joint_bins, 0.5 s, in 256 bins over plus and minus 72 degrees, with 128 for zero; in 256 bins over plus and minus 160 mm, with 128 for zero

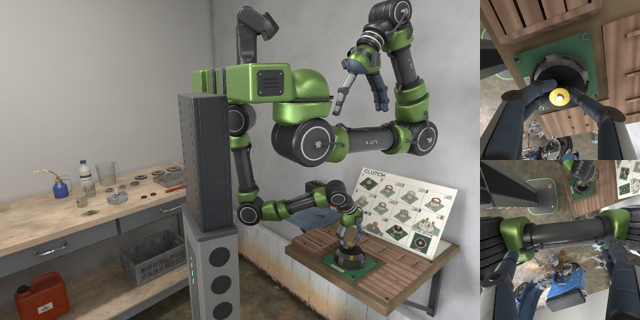R joints 0 79 129 0 112 0, 262 -219 1487, 0 0 -100, 100 0 0, 126, tips 0 -75 146, 12 74 147, -12 74 147. L joints -38 1 113 -20 -79 -152, 446 -14 928, 0 1 -100, 99 -13 0, 19, tips 0 20 144, 12 -13 144, -12 -19 146. Torso joints 681. Base. Camera -311 -839 1576, 34 90 -27, 93 -36 -4

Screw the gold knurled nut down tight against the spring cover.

128 128 128 128 128 128 255 128 128 128 128 128 128 128 128 128 128 128 128 129 129 127 7 128 128 128 128 125 130 128 130 127 128 128 128 128
